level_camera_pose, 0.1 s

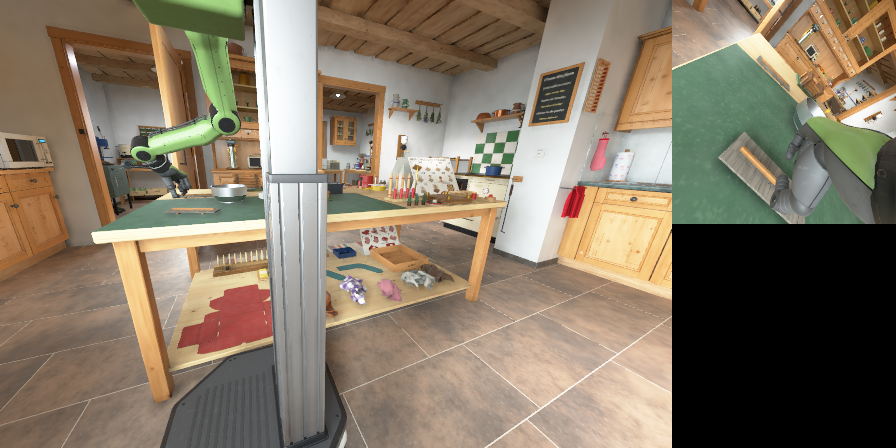R -625 161 914, 24 96 11, -13 -8 99, 14, tips 17 27 106, 17 67 107, 6 43 75, -10 40 66. Base. Camera 988, 1 27 96, 100 -2 0
R344540478524596511487492599014t500500500i500500500m500500500r500500500 B500500500

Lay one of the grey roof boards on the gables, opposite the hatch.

R344540479524596511487492599014
